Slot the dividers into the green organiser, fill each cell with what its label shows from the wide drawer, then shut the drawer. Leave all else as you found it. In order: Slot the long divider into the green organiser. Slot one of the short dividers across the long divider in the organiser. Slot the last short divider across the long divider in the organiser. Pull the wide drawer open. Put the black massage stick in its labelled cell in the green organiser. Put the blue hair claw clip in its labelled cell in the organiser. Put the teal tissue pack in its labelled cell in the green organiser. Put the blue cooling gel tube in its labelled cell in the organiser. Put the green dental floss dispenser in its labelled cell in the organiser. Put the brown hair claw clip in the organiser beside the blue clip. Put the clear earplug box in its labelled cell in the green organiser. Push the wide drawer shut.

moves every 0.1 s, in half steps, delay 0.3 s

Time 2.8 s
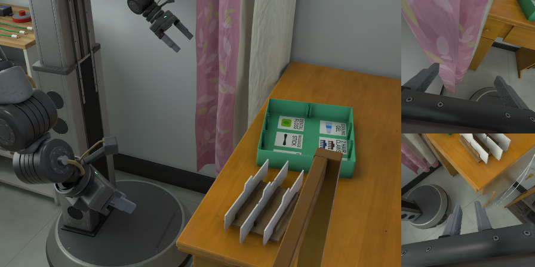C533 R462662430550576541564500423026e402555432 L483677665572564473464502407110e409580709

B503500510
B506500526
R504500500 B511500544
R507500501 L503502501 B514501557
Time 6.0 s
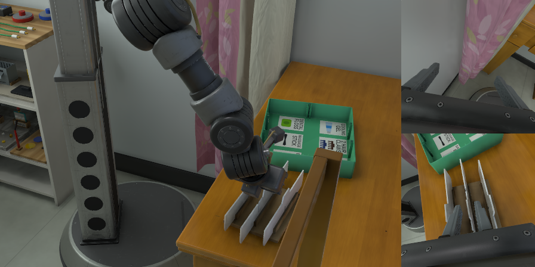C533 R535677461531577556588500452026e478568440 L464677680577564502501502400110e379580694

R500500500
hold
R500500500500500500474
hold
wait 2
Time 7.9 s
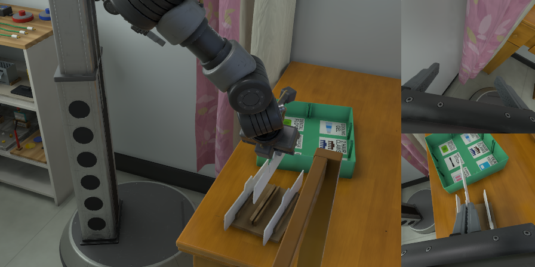C533 R542660476528577558590500457002e478558435 L464677680577564502501502400110e379580694

R555504612500488500500
R556504611500488500500
R557502613500486500500
R558502610499486498500
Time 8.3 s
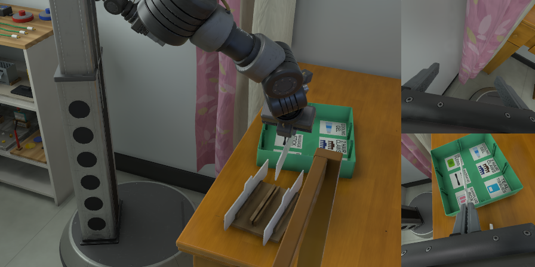C533 R553661497522577560594500465002e488566442 L464677680577564502501502400110e379580694

R555502607499488498500
R547504593500490500500
R537502574500492500500
R523500545500494500500
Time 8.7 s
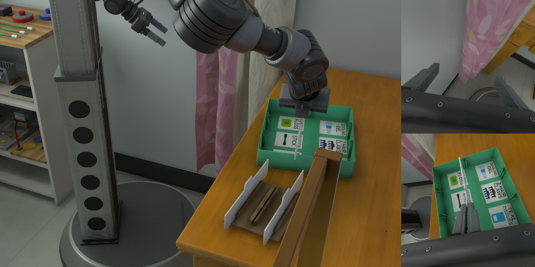C533 R564661519517577562596500474002e501575453 L464677680577564502501502400110e379580694

hold
R502500504
hold
hold
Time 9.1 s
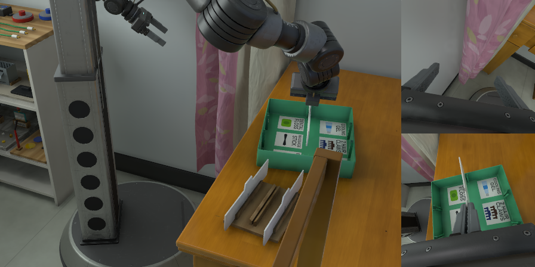C533 R571662532514577563598500479002e512579463 L464677680577564502501502400110e379580694

R499514498
R498530496
R498538496
R499534498
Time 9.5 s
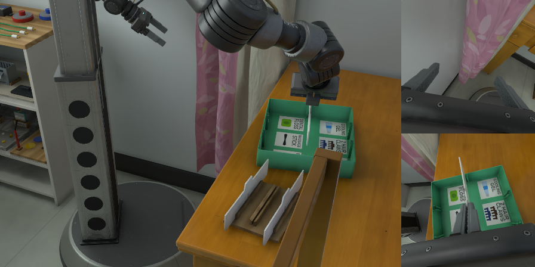C533 R571662532514577563598500479002e512579464 L464677680577564502501502400110e379580694

R499534498
R498536501
R499538503
R499540503
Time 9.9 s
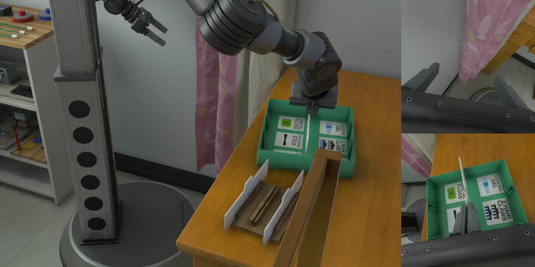C533 R570669532514577563598500479002e512582466 L464677680577564502501502400110e379580694

R499540503
R499536503
R499524503
hold
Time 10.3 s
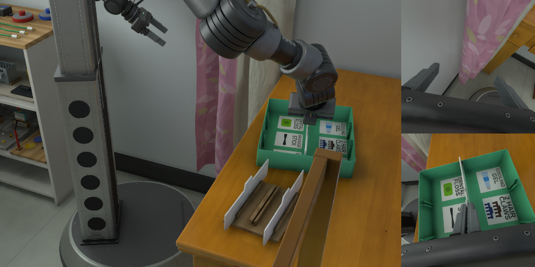C533 R570676532514577563598500479002e513585470 L464677680577564502501502400110e379580694

hold
hold
hold
R499504503498500501524
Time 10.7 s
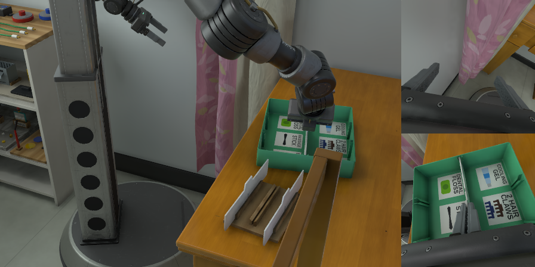C533 R570680532514577563598500479002e514587473 L464677680577564502501502400110e379580694

hold
hold
R502500499500500500500
hold
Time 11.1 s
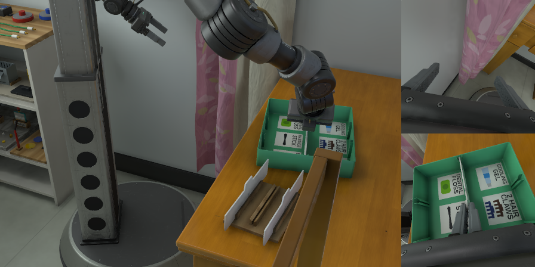C533 R570680532514577562598500478012e514587473 L464677680577564502501502400110e379580694

hold
R499488498
R498470494
R491454478
